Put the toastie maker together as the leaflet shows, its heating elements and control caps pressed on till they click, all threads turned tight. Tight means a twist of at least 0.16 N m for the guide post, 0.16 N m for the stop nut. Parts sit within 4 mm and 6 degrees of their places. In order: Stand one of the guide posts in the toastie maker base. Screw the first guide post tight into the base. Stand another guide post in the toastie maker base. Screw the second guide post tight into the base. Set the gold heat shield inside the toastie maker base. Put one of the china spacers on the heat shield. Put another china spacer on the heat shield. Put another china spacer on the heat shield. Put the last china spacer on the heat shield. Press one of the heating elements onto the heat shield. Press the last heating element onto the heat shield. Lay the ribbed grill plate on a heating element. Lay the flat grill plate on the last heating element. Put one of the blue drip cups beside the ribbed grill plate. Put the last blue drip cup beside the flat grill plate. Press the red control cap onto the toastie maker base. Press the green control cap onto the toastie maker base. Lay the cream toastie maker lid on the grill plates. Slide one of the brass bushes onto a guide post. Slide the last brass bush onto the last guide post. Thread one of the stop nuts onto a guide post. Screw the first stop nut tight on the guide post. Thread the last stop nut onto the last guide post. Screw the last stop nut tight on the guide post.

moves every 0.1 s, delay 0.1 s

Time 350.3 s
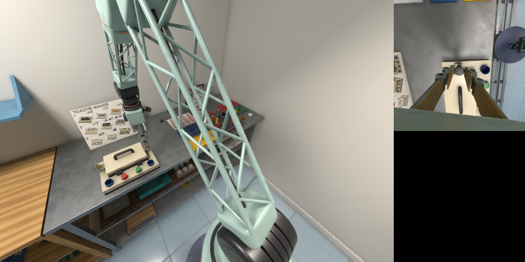C540 R414648403500600500547499412037e466476344

R500500500500460500500
R500501501500460500500
R500500500500460500500
R500500500500460500500
R500500500499460500500
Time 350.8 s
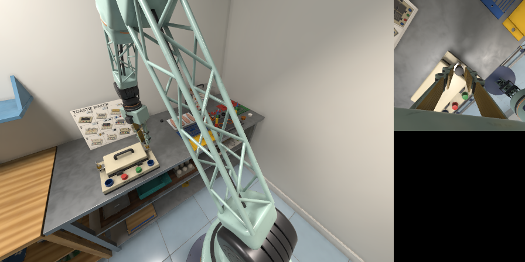C540 R414649403500600500594500467037e466476344

R500500500499460500500
R500500500500460500500
R500500499500460500500
R500500500500460500500
R500500500500460500500
